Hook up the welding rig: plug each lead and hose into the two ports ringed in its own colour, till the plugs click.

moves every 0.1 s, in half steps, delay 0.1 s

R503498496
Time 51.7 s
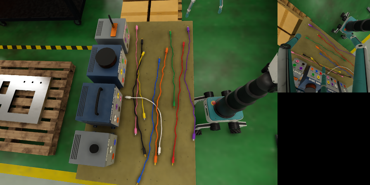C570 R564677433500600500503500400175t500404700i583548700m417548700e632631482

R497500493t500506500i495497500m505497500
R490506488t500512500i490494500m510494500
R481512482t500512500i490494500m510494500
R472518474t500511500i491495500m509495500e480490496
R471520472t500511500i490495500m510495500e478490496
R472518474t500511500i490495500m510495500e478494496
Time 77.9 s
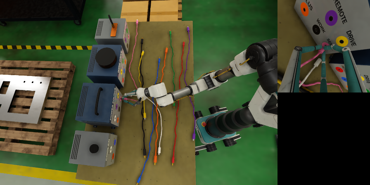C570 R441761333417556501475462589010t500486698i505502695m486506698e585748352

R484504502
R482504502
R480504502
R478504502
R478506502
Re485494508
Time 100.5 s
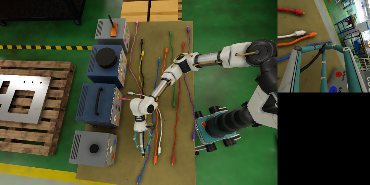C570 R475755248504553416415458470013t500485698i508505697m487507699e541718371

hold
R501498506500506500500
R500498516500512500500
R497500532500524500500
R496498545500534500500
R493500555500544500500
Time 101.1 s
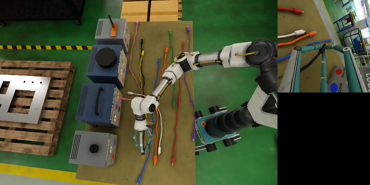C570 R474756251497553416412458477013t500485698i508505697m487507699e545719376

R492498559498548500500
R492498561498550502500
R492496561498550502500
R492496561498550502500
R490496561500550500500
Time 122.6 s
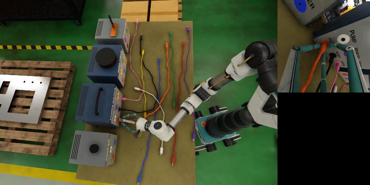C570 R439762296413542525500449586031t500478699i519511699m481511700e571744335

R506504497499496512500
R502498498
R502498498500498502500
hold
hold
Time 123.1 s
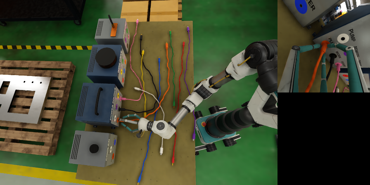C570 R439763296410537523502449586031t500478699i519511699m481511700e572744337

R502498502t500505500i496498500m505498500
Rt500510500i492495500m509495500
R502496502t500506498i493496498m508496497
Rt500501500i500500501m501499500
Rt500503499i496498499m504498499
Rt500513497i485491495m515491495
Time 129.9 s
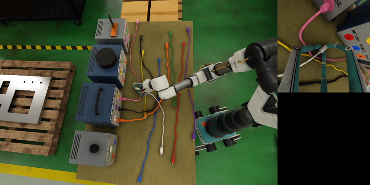C570 R464771354444581519491471595022t500484699i516509699m485510699e584746365

Ri496498500m503497500
R502508500i497498499
R502508500502500502500t500504499i491495497m507495498
R504508500505500508500
R508508499508502517500t500505498i491495497m507494497
R510508499511502529500t500505499i491495497m508494497
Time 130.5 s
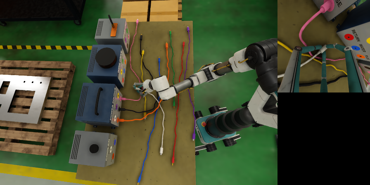C570 R464771354442579520492470595018t500486698i514508699m487509699e587746365

R512506497514500535500t500506499i490494497m509493497
R512502497514500537500t500507498i488494496m510492496
R510488497511500529500t500508497i487493495m512491495e552502513
R508470497508500519500t500510497i486492494m513491495
R504444498t500511496i488493495m515490494
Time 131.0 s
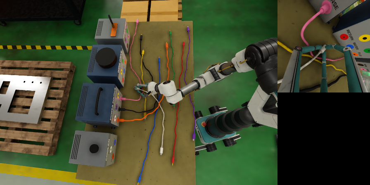C570 R464770354427563526500461592013t500486698i509505697m488509699e599748367

R502426498t500509498i492495497m512492496
R502426498
R502436498500500502500e479496506
R504460498
hold
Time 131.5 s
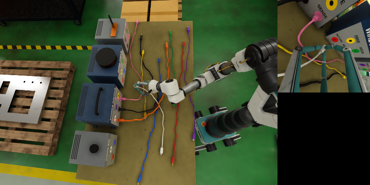C570 R464757354425560527501460592012t500486699i508505697m488509699e596747367

hold
R502494498
hold
hold
R499494486500498500500
R495490470500496500500
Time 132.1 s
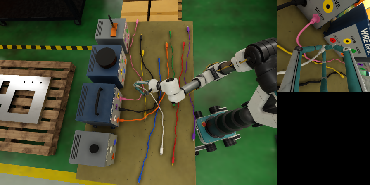C570 R464756354425560527501460592012t500486699i508505697m488509699e595747367

R490484441500492500500
R484478417500490500500
R480472396500486498500e453500456
R476470384500484498500t500507498i493496498m511492496e445498451
R476468376500484498500m510492496e442496447
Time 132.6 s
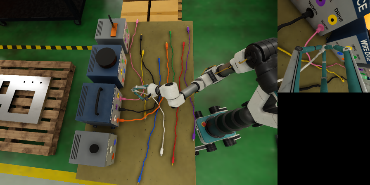C570 R461752339424561522495460592012t500487699i509505697m488509699e588748359

R475468374498484500500i493497498e444496441
R475466374498484500500e443492437
R473466374498482500500t500507498i494498498m509492496e445490437
R474466376500482498500t500506498m508492496e445486435
R472468380500484498500i495498498e445482437
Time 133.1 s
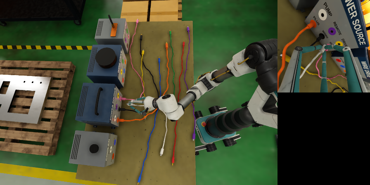C570 R455746311422561512483461591013t500486699i508505697m488509699e576746346

R470472399500486500500m508493496
R464480419498488500500
R459490450t500507498i494497498m510492496
R459498474t500508497i493497497m511492495
R465502491
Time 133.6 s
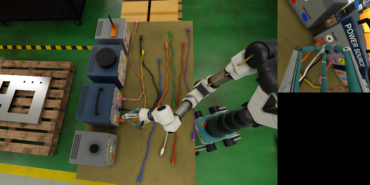C570 R447743295422562506476462589013t500486699i508505697m487509699e567742337

R474500499
Ri492496497m512491495
hold
hold
hold
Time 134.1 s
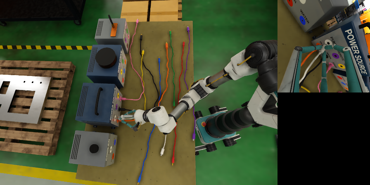C570 R443743295421562506476462589012t500487698i508505697m488509699e565741336

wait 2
R496498500
R490498501
R484498504
R482498504
R484498502502502500500
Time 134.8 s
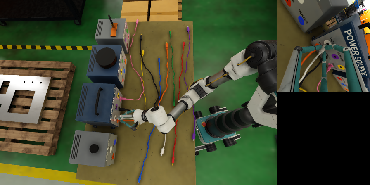C570 R440744296421562506476462589012t500487698i508505697m488509699e564741336

R486496499
R486498497504504502500
R487498495506508503500
R487498495t500509497i491497498m513491495e483490494
R488498497t500511496i490496497m516490493
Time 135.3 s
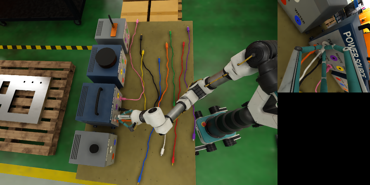C570 R438743296421561510480459589012t500486698i507504696m487508699e562739334

R490498499502502500500t500513496i489495497m518489493
R492500501i489494496m520489492
Rt500513496
hold
hold
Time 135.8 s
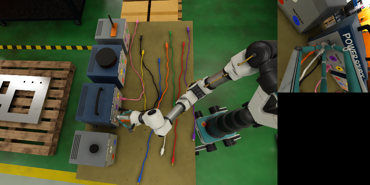C570 R437743296421561511480458589011t500487698i507504696m487508699e561739334

hold
R492502501
R490502501
R486500501
R484500502
R484500502
R486500501
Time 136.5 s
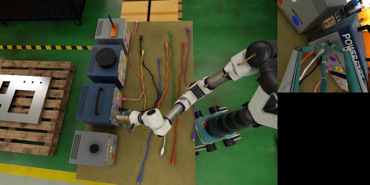C570 R436743296421561511480458589011t500487698i506503696m487507699e560738334

Ri491496498m521490492
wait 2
R492500501
R496500500t500510497i494497499m517493494
R500498498t500503499i498499500m506498498
R502496498t500499500i501500500m499500500
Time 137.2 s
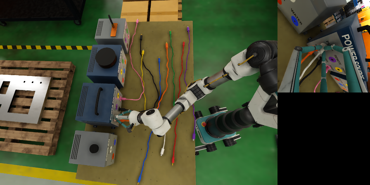C570 R436743296421561511480458589011t500486698i505503696m487508699e560738334

R506492497t500499500i501501500m498500500
R510486497t500498500i502501500m498500500
R520474494500498502500t500498500i503502500m498501500
R527464489500496502500t500495500i507504501m497502500
R536466476500488500500i509505502
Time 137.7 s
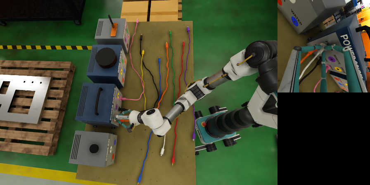C570 R437741296421560511480458589017t500483698i508505696m483509699e560738334

R538474460500480498500t500496501i509505503m498502500
R542492440500470498500t500498501e513508513
R545506425500462498500i504502502e516510520
R546518415500456498500e517512526
R545524411500452496500
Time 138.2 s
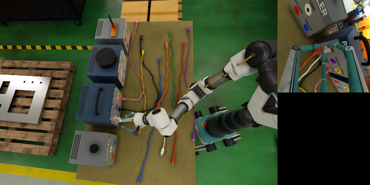C570 R445738285421561497464459584030t500478700i518511699m481511699e563740336

R545524411500450496500
R545524409500450496500
R545524409500450496500
R543524409500452498500e494498523
R543524409500452498500
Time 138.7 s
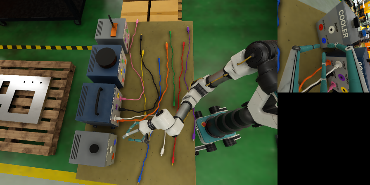C570 R455744263429563468435460564031t500478700i519511700m481511699e565741339

R541524409500452498500
R543524407500450496500
R541524407500450496500
R541524407502450496500
R541524407502450498500
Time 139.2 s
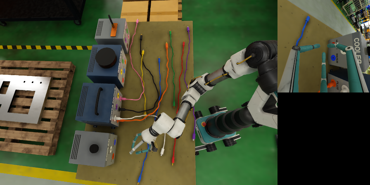C570 R463749244444565449418461541031t500478700i519511700m481511699e561739341

R541524407502450498500e458474498
R541524407502452498500
R537522410502454496500
R536520416502456496500
R529516431500464498500
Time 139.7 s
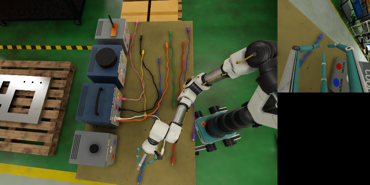C570 R472755225465566434408462511031t500478700i519511700m481511699e553734338

R523512451500474498500
R513506473500486500500
hold
hold
R504498498500498500500
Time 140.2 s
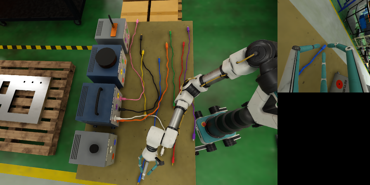C570 R476757217475567430407463498031t500478700i519511700m481511699e550732336

hold
hold
hold
R491508491496500502500
R480518482488500505500
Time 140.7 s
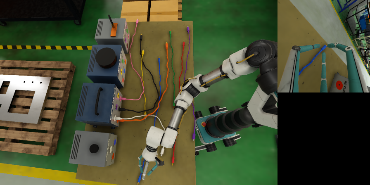C570 R475758216475566429407462497031t500478700i519511700m481511699e550732336

R465534471480500506500
R456542464475500509500
R460546466477500508500
R471546475485502508500
R484542485490502505500
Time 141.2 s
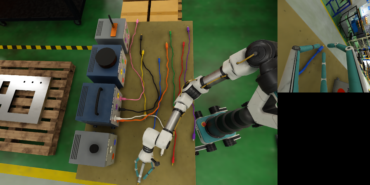C570 R468765210473555421409459502031t500478700i519511700m481511699e552733333

R495536490t500503500i497498500m502499500
R499528494t500505500i495497500m504498500
R502522496t500505500
R502516498t500505500i495497500m504498500
R502510500t500505500i496498500m504497500
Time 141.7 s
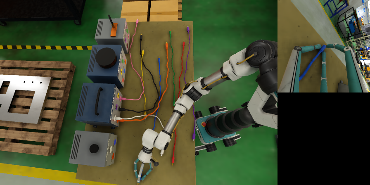C570 R467771208472553420410457504019t500485699i514508700m486510699e553733331

R502510500m503497500
Rt500502499i496498498m502497499
Rt500506497i490494495m509492496
R502506500t500511496i484491493m515488493
R502500500t500512496i485491494m516487493
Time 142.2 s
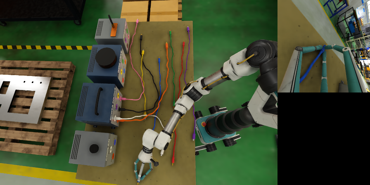C570 R467771208472552420410457504009t500489698i507504697m489509699e553733331

R502494500i486492494m515487493
R502480500
R502464502m515487493
R502440500t500507498i494497498m509490496
R502424500
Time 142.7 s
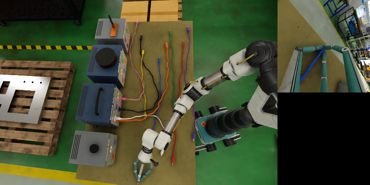C570 R467765209472553420410458504008t500488698i506503697m489508699e552733332

R502424500i494498498
R502436498m510490495
R504458498
hold
hold
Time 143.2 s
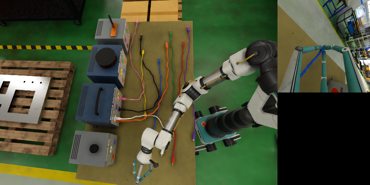C570 R467756208472553420410458504008t500488698i505503697m488508699e550732332

hold
Ri495497498m511490495
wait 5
R500500504502504500500e499500506
R499498512502510500500
R496500524500522500500t499508497i496497498
